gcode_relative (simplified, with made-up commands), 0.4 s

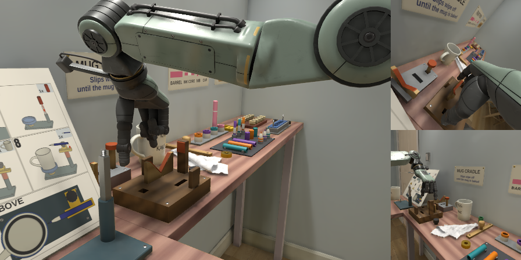R 546 -386 114, 0 0 -100, -44 -90 0, 73, tips 19 -6 149, 20 120 150, 8 52 90, -13 48 80. Base. Camera 513 215 299, -13 -96 -23, -99 13 3

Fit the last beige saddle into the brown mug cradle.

G91 G1 X26.5 Y-6.4 Z4.6 A-1.0 B0.1 C15.9 S76.2
